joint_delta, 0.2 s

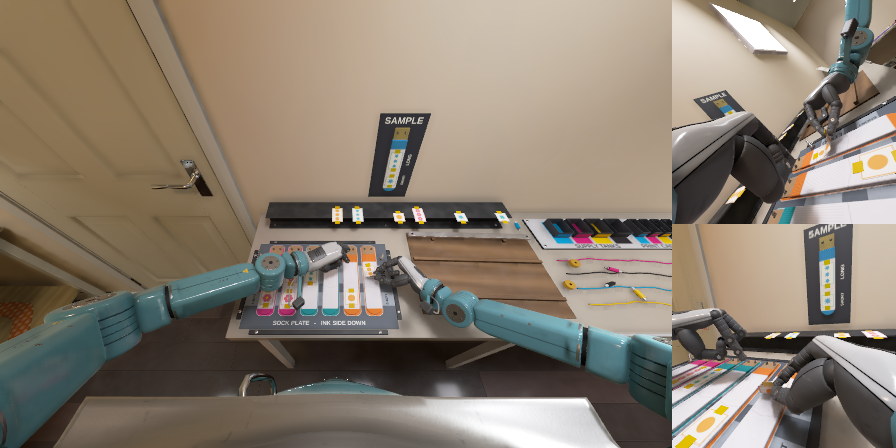R joints 29 49 -77 91 76 16 26, 419 -122 34, 14 79 -59, 97 1 26, 0, tips 16 38 123, 19 49 124, 7 45 63. L joints 40 30 -78 88 -43 0 88, 446 -26 63, 30 -51 -81, -40 70 -59, 0, tips 22 -45 80, 17 -50 125, 6 -44 75. Torso joints 426. Base. Head 0 50. Camera 111 0 628, 64 0 -77, 0 -100 0

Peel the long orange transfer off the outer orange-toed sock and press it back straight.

R445488568517609489366500t501509497i500493497m500500500 L501500499500501499501500t500500500i500502500m500500500 E500500
